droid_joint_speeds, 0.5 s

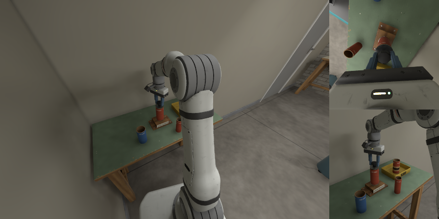R joints -4 20 92 0 68 -126, 591 34 187, 1 0 -100, 77 64 0, 37. Torso joints 432. Base. Camera 7 131 624, 75 -17 -64, -22 -98 0

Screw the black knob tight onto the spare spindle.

[0.00, 0.01, -0.01, 0.00, 0.01, 2.09, 0.76, 0.000, 0.000, 0.000, 0.000]
